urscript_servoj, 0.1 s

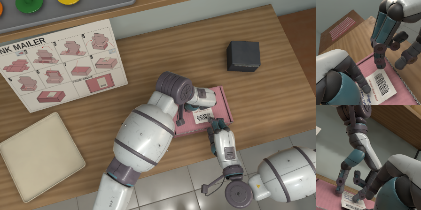R joints 118 32 -109 126 0 -102 114, 732 -28 116, 69 -5 -72, 70 -21 68, 10, tips 21 37 153, 23 79 155, 9 54 93. L joints 113 27 -79 75 106 -72 -50, 817 -4 97, 1 7 -100, 7 99 7, 16, tips 21 -33 153, 23 -83 155, 9 -54 92. Torso joints 384. Camera 619 224 1007, 26 -10 -96, -29 -96 2
servoj([2.0658, 0.5666, -1.8947, 2.1995, -0.0074, -1.7865, 1.9852]) # right
rq_move(234) # right
set_thumb([0.021, 0.037, 0.153]) # right
set_index([0.023, 0.079, 0.155]) # right
set_middle([0.009, 0.054, 0.093]) # right
servoj([1.9769, 0.4652, -1.3860, 1.3129, 1.8481, -1.2632, -0.8664]) # left
rq_move(222) # left
set_thumb([0.021, -0.033, 0.153]) # left
set_index([0.023, -0.083, 0.155]) # left
set_middle([0.009, -0.054, 0.092]) # left
set_torso([0.384])

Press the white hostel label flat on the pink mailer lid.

servoj([2.1354, 0.7147, -1.9159, 2.3172, 0.0165, -1.6413, 1.9260]) # right
rq_move(209) # right
set_thumb([0.021, 0.028, 0.153]) # right
set_index([0.022, 0.088, 0.155]) # right
set_middle([0.009, 0.053, 0.092]) # right
servoj([1.9811, 0.4646, -1.3966, 1.3198, 1.8363, -1.2662, -0.8546]) # left
rq_move(213) # left
set_index([0.021, -0.092, 0.156]) # left
set_torso([0.383])
